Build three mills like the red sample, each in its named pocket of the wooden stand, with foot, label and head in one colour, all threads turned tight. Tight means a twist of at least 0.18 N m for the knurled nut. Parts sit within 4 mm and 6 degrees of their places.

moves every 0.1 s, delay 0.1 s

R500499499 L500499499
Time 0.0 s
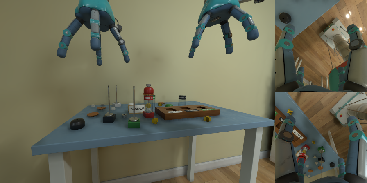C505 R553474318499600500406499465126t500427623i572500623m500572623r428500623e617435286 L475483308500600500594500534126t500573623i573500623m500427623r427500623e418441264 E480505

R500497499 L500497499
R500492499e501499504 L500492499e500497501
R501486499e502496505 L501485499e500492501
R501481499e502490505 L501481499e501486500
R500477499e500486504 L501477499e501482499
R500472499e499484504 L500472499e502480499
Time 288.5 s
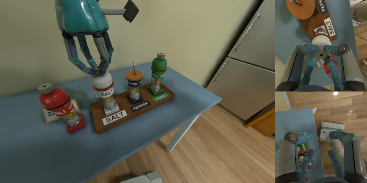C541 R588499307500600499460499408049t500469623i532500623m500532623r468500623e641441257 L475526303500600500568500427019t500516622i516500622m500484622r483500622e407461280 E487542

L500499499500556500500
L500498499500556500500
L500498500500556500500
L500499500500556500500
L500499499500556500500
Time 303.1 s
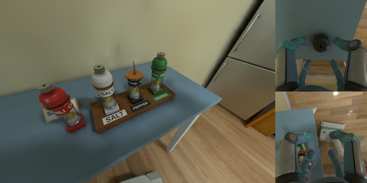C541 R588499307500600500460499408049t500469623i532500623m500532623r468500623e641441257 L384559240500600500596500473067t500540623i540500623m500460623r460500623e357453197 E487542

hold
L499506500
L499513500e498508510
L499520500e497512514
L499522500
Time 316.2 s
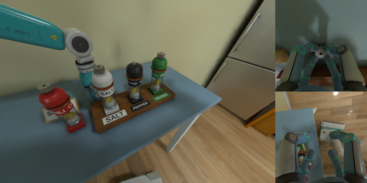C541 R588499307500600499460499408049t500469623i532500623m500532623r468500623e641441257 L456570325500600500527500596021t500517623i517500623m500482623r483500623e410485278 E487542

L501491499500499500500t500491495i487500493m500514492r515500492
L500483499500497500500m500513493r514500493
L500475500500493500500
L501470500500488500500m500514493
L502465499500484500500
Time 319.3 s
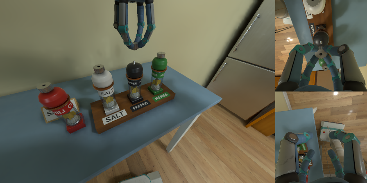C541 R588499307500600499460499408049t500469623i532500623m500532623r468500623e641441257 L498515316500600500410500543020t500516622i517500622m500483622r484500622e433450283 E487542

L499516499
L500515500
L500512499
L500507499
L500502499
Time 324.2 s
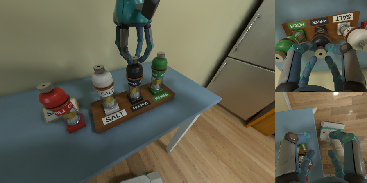C541 R588499307500600499460499408049t500469623i532500623m500532623r468500623e641441257 L497525316500600500467500406030t500521623i522500623m500478623r478500623e432463284 E487542

L500499499500444500500
L500499499500444500500m500499500
L500499499500444500500
L500498499500444500500
L500498499500444500500
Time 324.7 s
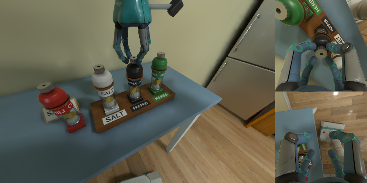C541 R588499307500600499460499408049t500469623i532500623m500532623r468500623e641441257 L497525316500600500564500423033t500523623i523500623m500477623r477500623e432462284 E487542

L500499499500444500500
L500499499500444500500
L501499499500444500500
L501498499500444500500
L500498499500444501500
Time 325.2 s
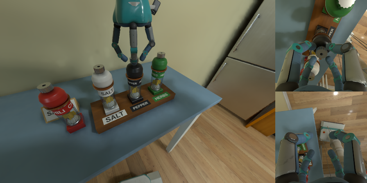C541 R588499307500600499460499408049t500469623i532500623m500532623r468500623e641441257 L497525315500600500599500516033t500523623i523500623m500477623r477500623e432461284 E487542

L500499500500444501500
L500499500500444500500
L500499499500444500500
L500499499500444500500
L501499499500445500500
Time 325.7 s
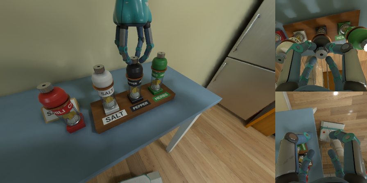C541 R588499307500600499460499408049t500469623i532500623m500532623r468500623e641441257 L497524316500600500546500589033t500523623i523500623m500477623r477500623e433459284 E487542

L500498499500445500500
L500498499500444500500
L500499499500444500500
L500499499500444500500
L500498500500444500500
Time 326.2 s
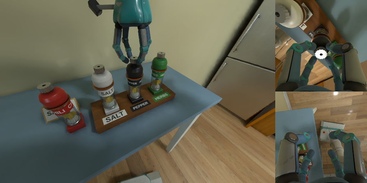C541 R588499307500600499460499408049t500469623i532500623m500532623r468500623e641441257 L497525315500600500447500585033t500523623i523500623m500477623r477500623e433457284 E487542

L500498500500444500500
L500499499500444500500
L500499499500448500500
L500499499500467500500
hold
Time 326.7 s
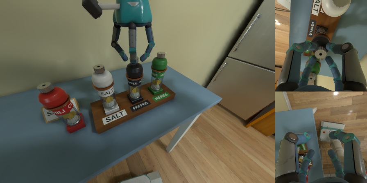C541 R588499307500600499460499408049t500469623i532500623m500532623r468500623e641441257 L497525316500600500400500500033t500523623i523500623m500477623r477500623e434454284 E487542

hold
L500498499500500500500
hold
Lt500497500i497500500m500503500r504500500
Li496500500m500504500r505500500
Lt500496500r505500500
Lt500496501i496500501m500504501r505500500
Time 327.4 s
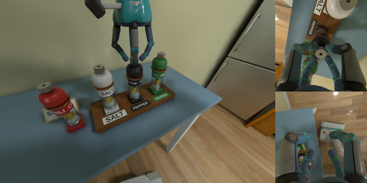C541 R588499307500600499460499408049t500469623i532500623m500532623r468500623e641441257 L497524315500600500401500489029t500521623i521500623m500478623r479500623e434454284 E487542

L500499500500504500500t500496501i496500501m500504501r505500500
L500499500500523500500t500496500i495500500m500505500
L500499499500543500500t500497498i494500497m500506497r506500497
L500500499500553500500t500492495i486500492m500514492r514500492
L500499499500556500500t500488493i482500489m500518489r519500489
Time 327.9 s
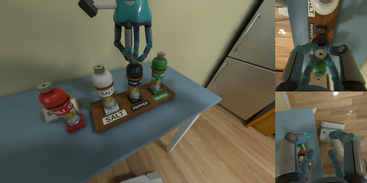C541 R588499307500600500460499408049t500469623i532500623m500532623r468500623e641441257 L497524316500600500402500521022t500517623i518500624m500482624r483500624e433455284 E487542

L500499499500556500500i481500489m500518489r519500489
L500498499500556500500t500487493i480500488m500520489r520500488
L500498500501556500500r521500488
L501498500501556500500
L500498499500556500500
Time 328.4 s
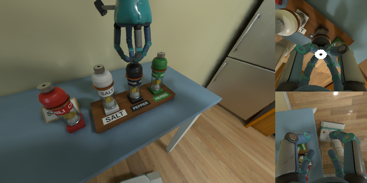C541 R588499307500600499460499408049t500469623i532500623m500532623r468500623e641441257 L497525316500600500478500598019t500516622i517500622m500483622r484500622e433458284 E487542

L500498499500556500500
L500498499500556500500
L500498499500556500500
L500498499500556500500
L500498499500556500500
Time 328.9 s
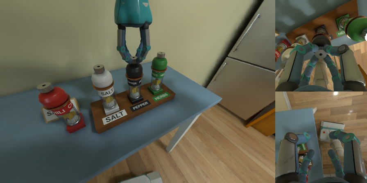C541 R588499307500600499460499408049t500469623i532500623m500532623r468500623e641441257 L497525316500600500573501568019t500516622i517500622m500483622r484500622e433460284 E487542

L500498499500556500500
L500498499500556499500
L500498499500556499500
L500498500501556500500
L500498500501556500500
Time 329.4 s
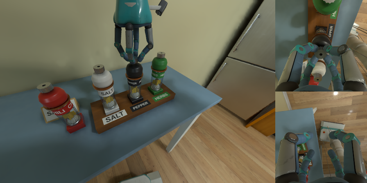C541 R588499307500600499460499408049t500469623i532500623m500532623r468500623e641441257 L497525315500600500596500472019t500516622i517500622m500483622r484500622e432461284 E487542

L500499499500556500500
L500498499500556500500
L500498499500556500500
L500499499500556500500
L500498499500556500500
